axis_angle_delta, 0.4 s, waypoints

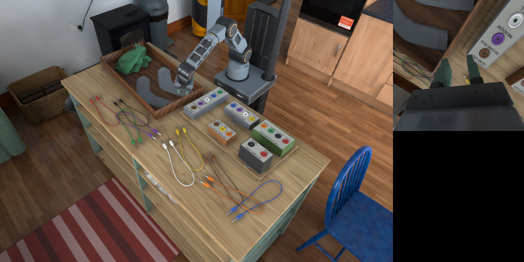R 545 -21 177, -17 -32 -93, -63 77 -15, 34. Base. Camera 1367 851 1171, -49 -46 -74, -69 72 1

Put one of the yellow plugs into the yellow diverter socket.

position: 9.2 9.8 -8.6; rotation: -0.32 0.35 0.88 19.9
base: 0.0 0.0 0.0
